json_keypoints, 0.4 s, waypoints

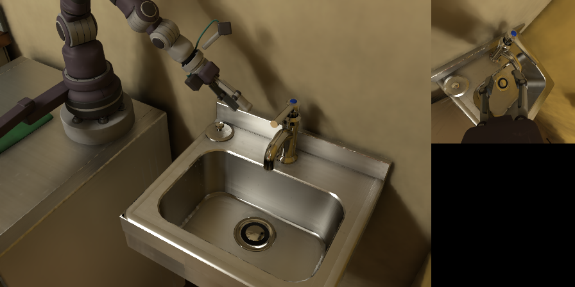R 362 38 1018, 64 27 -72, 76 -39 52, 40. Camera 688 -552 1513, -40 63 -66, 85 53 -1
{"arm": {"points": [285.9, 5.3, 1105.2, 339.3, 49.4, 1002.7, 385.0, 26.0, 1034.1]}}

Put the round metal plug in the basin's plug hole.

{"arm": {"points": [218.5, 17.3, 1029.9, 262.4, 89.1, 939.2, 304.1, 46.1, 945.4]}}
